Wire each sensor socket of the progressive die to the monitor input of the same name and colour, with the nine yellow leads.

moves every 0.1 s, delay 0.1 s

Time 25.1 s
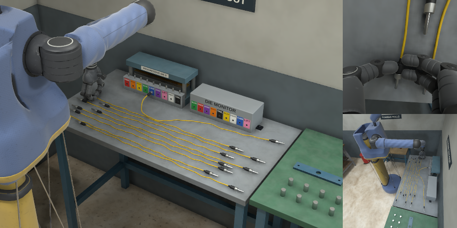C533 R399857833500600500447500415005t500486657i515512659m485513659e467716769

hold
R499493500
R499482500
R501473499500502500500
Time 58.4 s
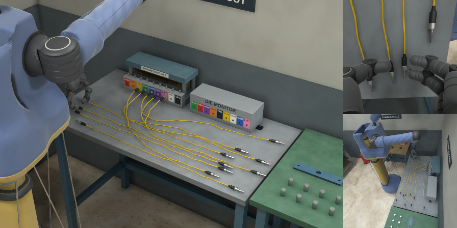C533 R385847796502600500436501423032t500473658i515526660m485526660e463691770

R497510498e507518498
R498502500e500507500
hold
R498499499501499500500
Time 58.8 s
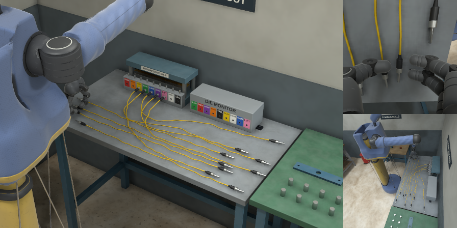C533 R383851795500600499438499422032t500473658i515526660m485526660e465700770

hold
R499499500500500500500
hold
R499500500t500503500i500496500m500496500
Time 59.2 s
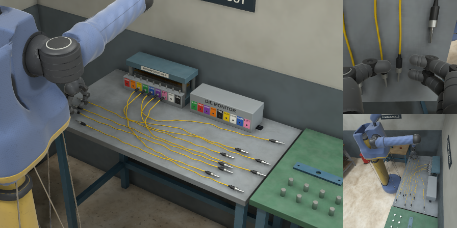C533 R383851795500600500439500421032t500473658i515526660m485526660e465700770

R499502499i500495500m500495500
R498505498t500503500i500495500
R498508499t500503500i500495500m500495500
R498509499t500503500
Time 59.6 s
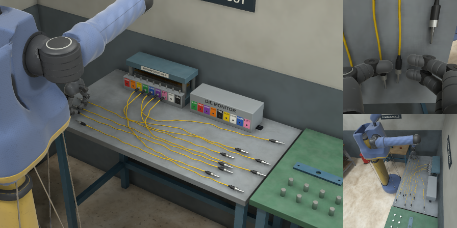C533 R383853795500600500439500421024t500476659i515521660m485522660e465701770

R497506497t500503500
R495503494t500500499
R493502492500499500500t500504497i500495498m500496498
R493502491t500506497i500493498m500494498
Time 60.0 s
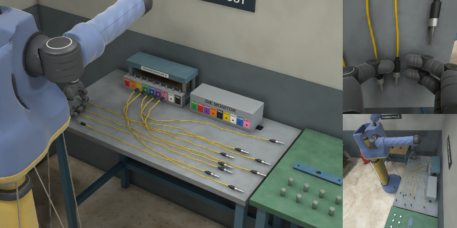C533 R381856793500600500439500421018t500478658i515518660m485519660e464704770

R495501494t500504499i500496499m500497499
Rt500499503i500504502m500503502
Rt500497504i500505502m500504502
Rt500497503
